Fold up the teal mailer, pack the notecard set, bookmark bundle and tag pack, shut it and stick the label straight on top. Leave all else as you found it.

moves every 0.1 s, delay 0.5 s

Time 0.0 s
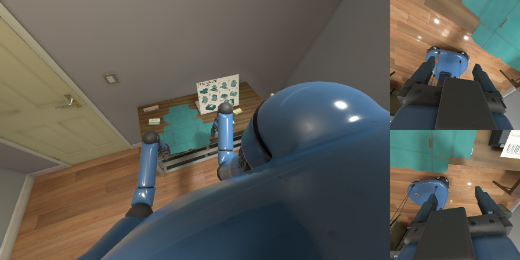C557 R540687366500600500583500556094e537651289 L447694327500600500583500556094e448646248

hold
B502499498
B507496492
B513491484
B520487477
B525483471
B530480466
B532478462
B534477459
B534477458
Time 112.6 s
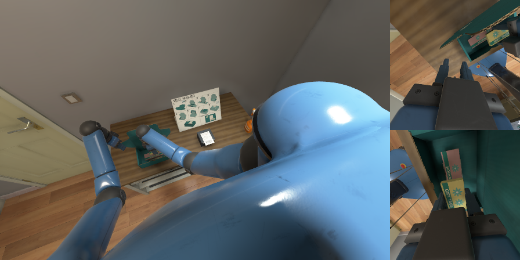C557 R431703341501600500464500593046e499641298 L391677335509599508591495458030e422635261

hold
hold
R502510501500501500500
R503520501
R502523501
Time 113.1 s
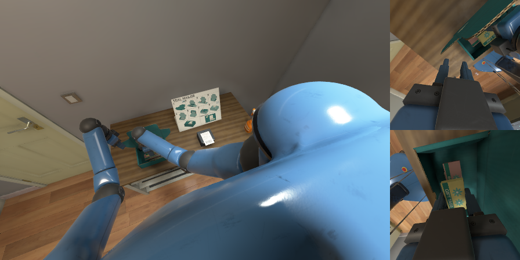C557 R427705340500600500464500593046e495638299 L390676337509599507585496447030e421633263

R500521501500501500514
R500518500
R500513500
R500507500
hold
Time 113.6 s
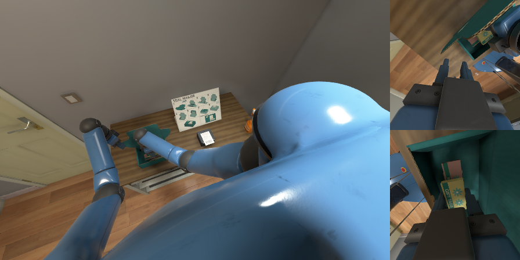C557 R428710340500600500465500594046e495638299 L390676337509599507585496447030e421633263

hold
hold
hold
hold
R500489500 L500498502500505500500
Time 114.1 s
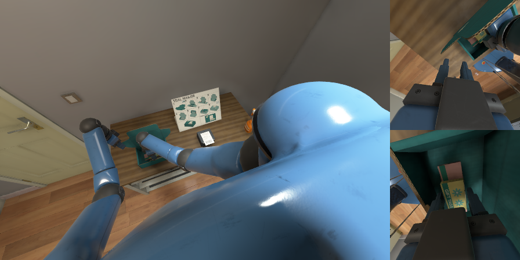C557 R428718341500600500466500594060e493637300 L390676337509599507585496447030e421633263

R501478500500500501470 L499497505501511501500
R504472502 L499497507501514501500
R508470504500500502500 L499498508501515501500
R514467507500500502500 L499498508501516501500
R521465510500500503500 L499499508501516501500
R527464513501499504500 L499499508501516501500
R532464515501499504500 L498499508501516501500
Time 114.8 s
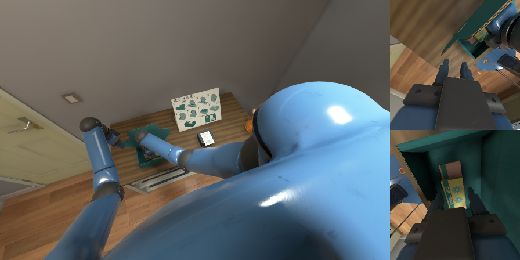C557 R428713341500600500466500594060e495638299 L390676338509599507580497440030e421632264

R535464517501500503500 L498499508501516501500
R534465518501500503500 L499500507501515501500
R529464521501500503500 L499502507501513501500
R523466527501500502500 L498505506501511501500
R511479535499500501500
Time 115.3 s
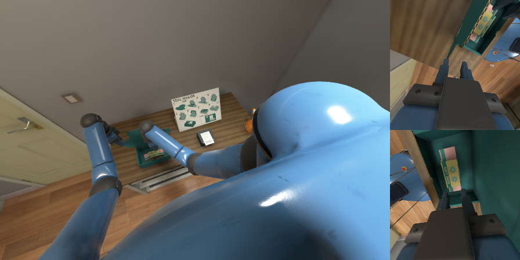C557 R437695345494600501466497594030e505643297 L389675343510599506559499419030e420628269

R501494539497500499500
R498504533496500498500 L500500500500500500500
R498508522497500498500
R499506510
R500501503500500500500
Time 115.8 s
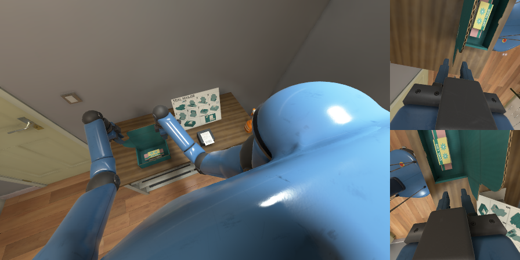C557 R453676356488599503466493594030e512645300 L388676347510599505536501407030e418624273

hold
hold
R499508501499500500500 L499508501499500500500
R498515503498499499470 L498515502498499499470
R498518503 L499518502
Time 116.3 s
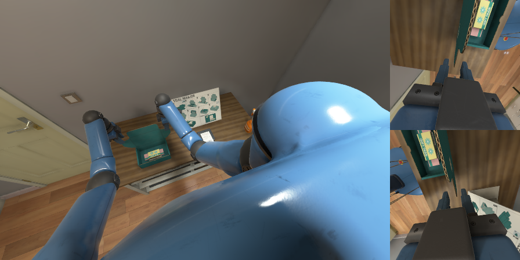C557 R453677370490599498466499594030e507639311 L389677347509599505534501406030e418624272

R499517501 L500516501500500500500
R500511499 L500510499
R501504499 L500504499
hold
R500501500500501500500 L500502500500499500500
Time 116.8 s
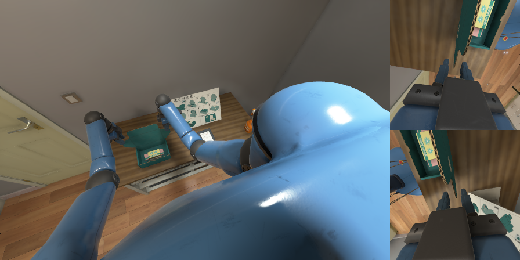C557 R453680371490599496465500594030e506638312 L388680347510599503535500406030e418623274

R501501499500507500500 L500502498500493500500
R501501496500513500500 L502502496500486500500
R502501494500517500500 L503502495500483500500
R501501494500519500500 L503502494500481500500
R501501494500520500500 L504502495500480500500
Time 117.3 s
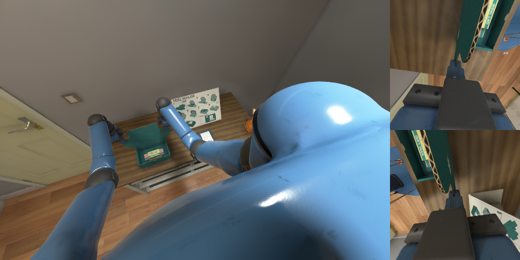C557 R452685372490599496465500594001e506638312 L388684348510599503535500406002e417622275

R500501494500520500500 L504502495500480500500
R500501494500520500500 L505502495500480500500
R499501494500519500500 L505502495500480500500
R499501494500520500500 L505502496500480500500
R498501494500520500500 L506502496500480500500
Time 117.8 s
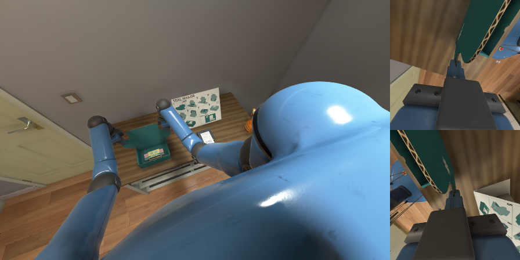C557 R453684370490599498488501599001e508640309 L389684345509599505556500417001e419626271

R498502493502519501500 L506503495502481500500
R499502491504519502500 L507503494504481501500
R500503489506518503500 L508504492506481501500
R500504488507518504500 L508505491507482502500
R499505488507517505500 L508506491508483501500
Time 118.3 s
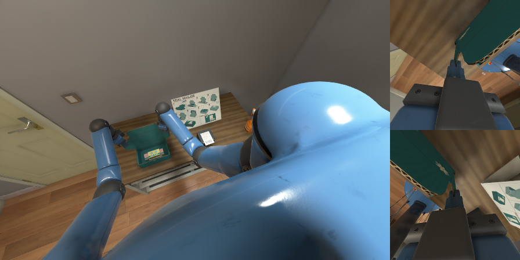C557 R453684366490599502523500597001e509643305 L391684343506599509581500442001e422631266

R499505489507517505500 L508506492508483501500
R498505489507517506500 L508506493508483500500
R498506490506517506500 L508507493509483500500
R498506491506516507500 L508507494509483499500
R498506490506516507500 L508507494509483498500
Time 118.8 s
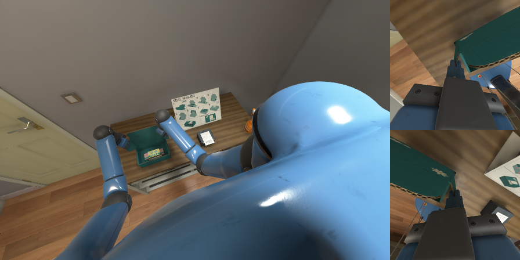C557 R452685360488598515555494584001e514647296 L396685339500598519596506473001e428640256

R497506491505516508500 L508507494509483498500
R497506491505516508500 L508507494509484498500
R497506492505516509500 L508507495509484497500
R497507492505515509500 L507508496510485496500
R498508492507513509500 L507509495511487497500
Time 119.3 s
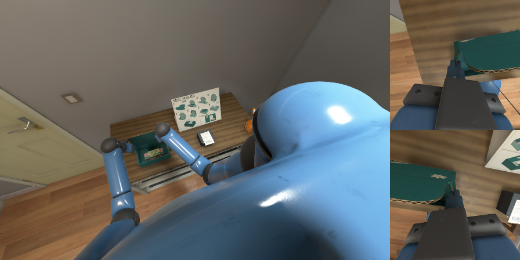C557 R451688355484593533578492562001e521651286 L400688336491593536600508505001e436647242

R500509492509510509500 L506510494513490499500
R501512492512505509500 L504513493515494502500
R503514492515502508500 L503515492516498505500
R504515493517501507500 L503516491517499506500
R503515494517501507500 L502516492517499506500
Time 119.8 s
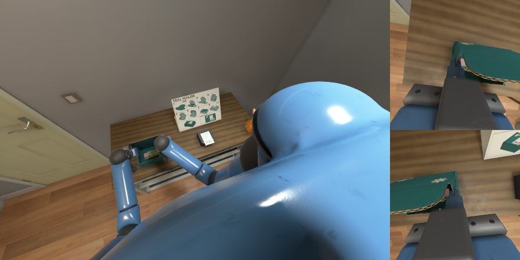C557 R450691350482585549594500535001e527652279 L404691333482585549594500535001e442651230

R503515495516500506500 L501516494516499506500
R502513497513500505500 L501514496513500505500
R501508498507500504500 L500508497508500502500
L500503498
R501500500
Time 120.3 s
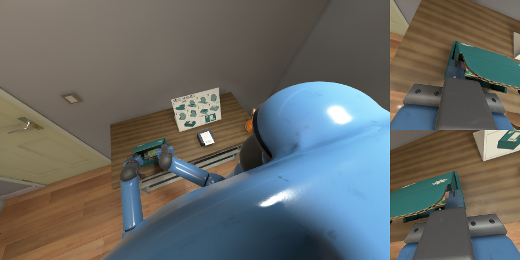C557 R450698346475566571596507528001e538653273 L407698330473566570591493542001e447653213

R501500500500501500500
hold
hold
R501500501500500500516
R501499500
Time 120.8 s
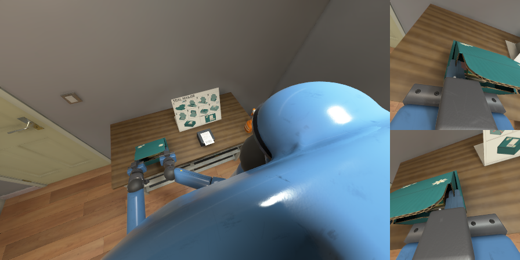C557 R451703344470549582595508530001e541653272 L407703328469549581591492540001e450653207

hold
hold
hold
hold
hold
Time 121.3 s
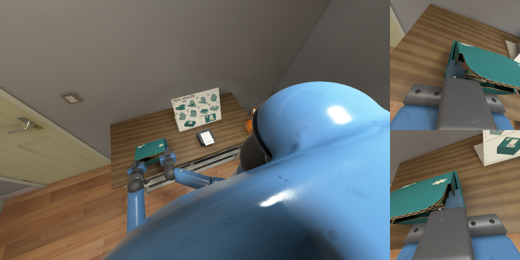C557 R451703344470549582595508530001e541653272 L407703328469549581591492540001e450653207

hold
R500499498
R503494491
R508489483
R514484481498499500500
R519481485496496500500
R526482501492492499500
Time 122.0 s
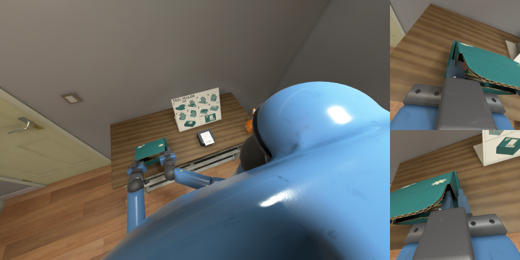C557 R451703344470549582595508530017e541653272 L407703328469549581591491540001e450653207

R529484518489489498500
R521485527488488499500
R510488530488488499540
R495492534488488499540 L500501500500500500500
R482495537488487499540
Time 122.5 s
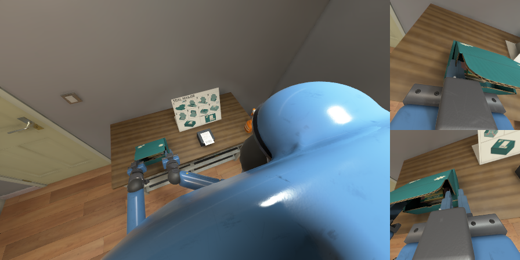C557 R458695336467553578594509533017e551652269 L407703328469549581591491540001e450653207

R475496539487486499540
R473497538487486499540
R470500531487487499540
R467503521487487498529
R461506508487487498500
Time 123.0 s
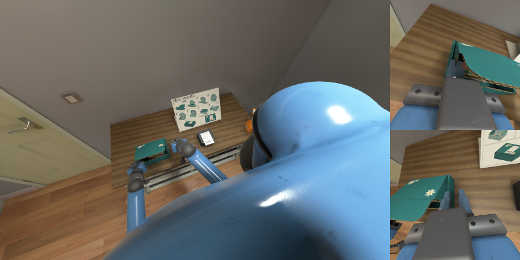C557 R464689353453569555585518550028e549651262 L407703328468549581591492540001e449653207

R456510497487487499500
R454513490487487499500
R453514486487487498500
R454513486488488499500
R458513487489489499500
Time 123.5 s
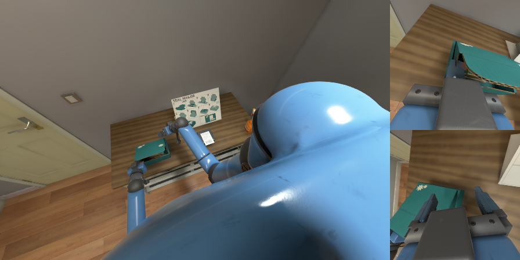C557 R447689369444580523570530564093e527651287 L407703327468549581591492540001e450653206

R469513488492492499500
R481513488495495499500 L499500501500500500516
R491515487497498500500 L500500500
R496514488
R499509492500500500500
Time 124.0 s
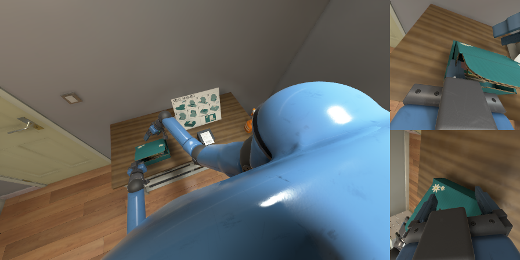C557 R422696363444583490555546570093e508641307 L408703328468549581591492540001e450653207

R500503497 L500499499
L503495493
L506490485
L510485475498500499500
L513481469497501499482
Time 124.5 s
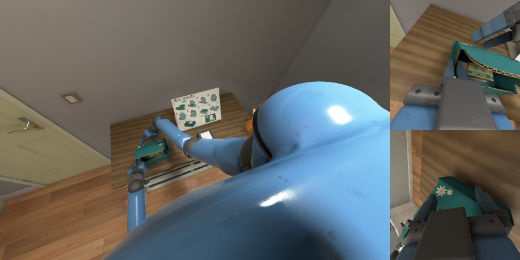C557 R414704357446582480550550570093e499634313 L407703327468549581591492540016e450653206

L516479467493502498500
L519477470488502498500
L524474487485502497500
R500501500 L528473507484503497500
L530472519485503497500
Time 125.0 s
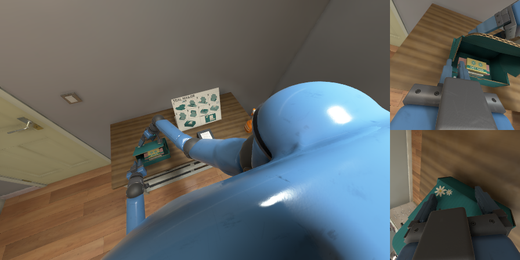C557 R414704357446582480550550570093e499634313 L411698319469551580591492540017e452652199

L531472522486503497500
L528475521487502497500
L524479519489502497500
L517487518493501498500
L511494518
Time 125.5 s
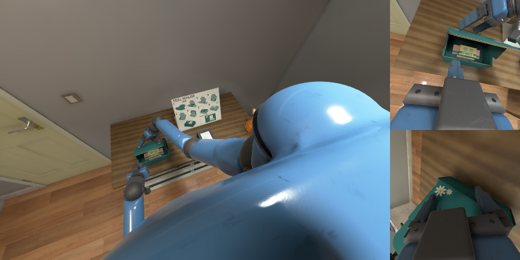C557 R414704357446582480550550570093e499635313 L421686311474568569592496538000e451650193

L505498512
hold
hold
hold
hold
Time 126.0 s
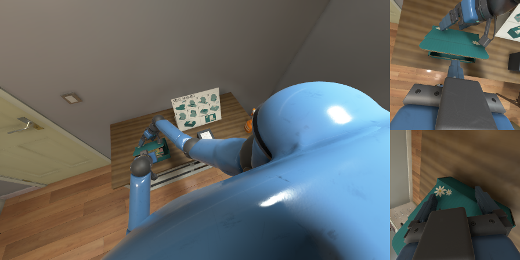C557 R414704357446582480550550570093e499634313 L436674322480582554594500535000e448653214

R501501496500499500500 L500505500
R501502494 L500510501500499500500
R501502495500499500500 L500507500
L500503499
hold
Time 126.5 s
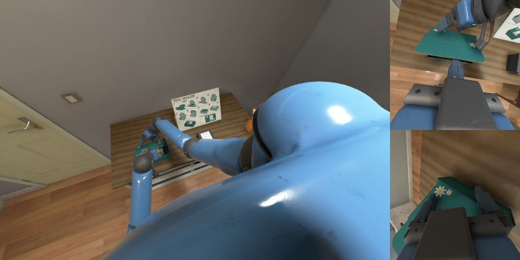C557 R414704357446582480550550570093e499634313 L436674325480582554594500535000e448653218

R500502499
hold
R501504498 L500500503500498500500
R501506497 L500500504500496500500
R502507497
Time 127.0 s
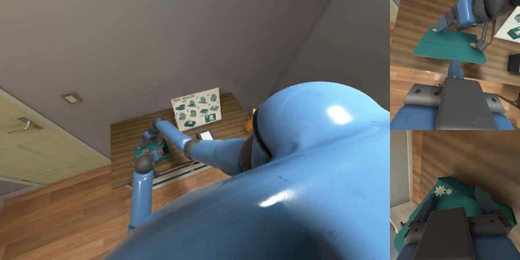C557 R414704355446581479549551571093e499635312 L436677325480582554593500536000e447653217

L500501503
hold
hold
hold
L500498502
L500496502
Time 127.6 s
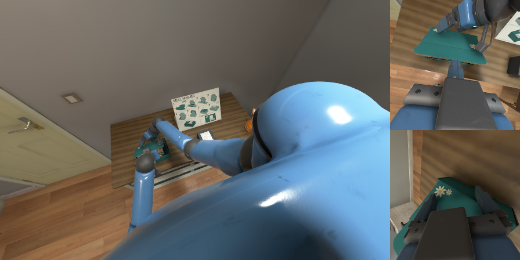C557 R414705355445581480549551570094e499635312 L437676325478582553592500539000e448653218

L500496501
R500501499501499499500
hold
hold
R500500500
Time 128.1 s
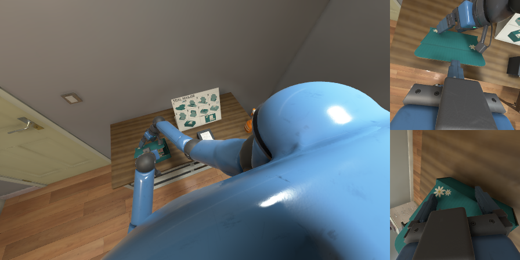C557 R415706355445581479550551570093e500635312 L437676325478582553592500539000e448653218

hold
L501501501500499500500
L502503501500497500500
R500499498500499500500 L503506499500496500500
R500498496500497500500 L504512496
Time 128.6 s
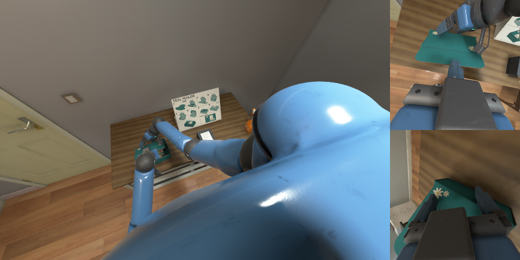C557 R415706355446582479549550571093e500635312 L437675325478582553592500539000e448653219

R500497495500495500500 L504516494
R499497495501495500500 L503518493
R499497495500496500500 L502519494
L501519496
L500520499
L499521503
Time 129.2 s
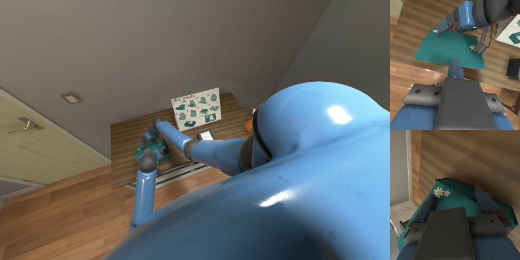C557 R414706354447582478548551572093e499635312 L438678325475582552590500543000e448653218

L497521506
R501499495498501498500 L496521509
L495519509
L495516510
L494514511
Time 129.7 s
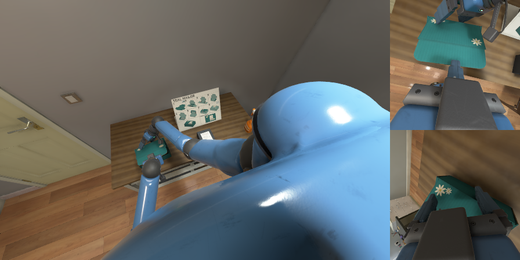C557 R414705353447582476543550576094e499635312 L440686320476582551590500543000e448653212

L494512513
L493511514
L493508515
L494506512
hold
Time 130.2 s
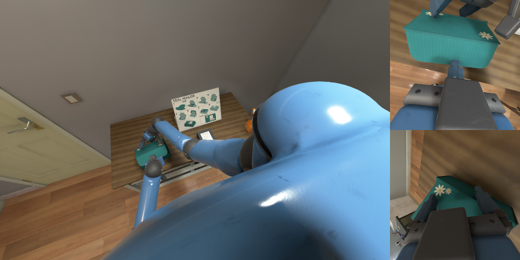C557 R414705352448582476543550575094e499635312 L439697323476582551590500543000e448653214

hold
L499499501
hold
R501502499 L500502500
R501506499 L501507499
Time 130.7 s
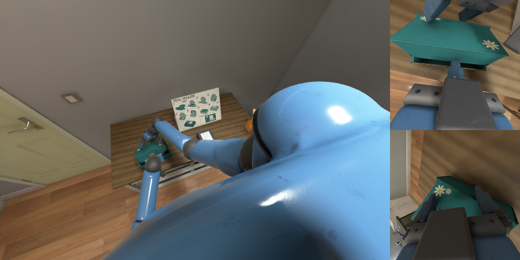C557 R414705352448582476543550575094e499635312 L436702330476582552590500543000e448653220

R501510499 L501511498
R501511498 L500512498
R501510498 L500510499
R501510498 L500506500
R501509498 L500503501
